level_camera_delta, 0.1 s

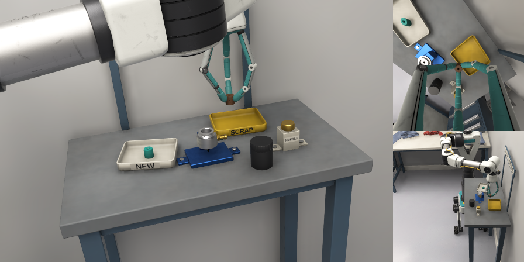R 41 348 850, -1 100 -1, 87 1 49, 14, tips 0 -13 198, 11 6 199, -12 7 199. Camera 1294, -4 45 89, 100 9 0

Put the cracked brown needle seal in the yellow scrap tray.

R518528528501500499486t500514495i481489492m520489492
